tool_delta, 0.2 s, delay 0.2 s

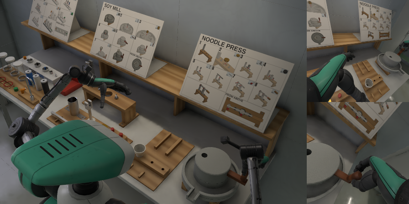R 363 913 716, -3 100 -2, 62 4 78, 21, tips 16 26 125, 24 62 126, 7 62 126, -10 43 56, -22 42 51. L -161 826 1027, 47 71 -53, -75 -1 -66, 96, tips 15 29 113, 21 -122 113, 4 -123 114, -12 -123 111, -29 -119 90. Base. Camera 1120, 0 63 78, 100 0 0

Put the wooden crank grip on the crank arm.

R500500491500500500505t500497500i500503500m500503500r500499500l500500500 Lt499500500i500500500m499500500r500500500l500500500 B500500500
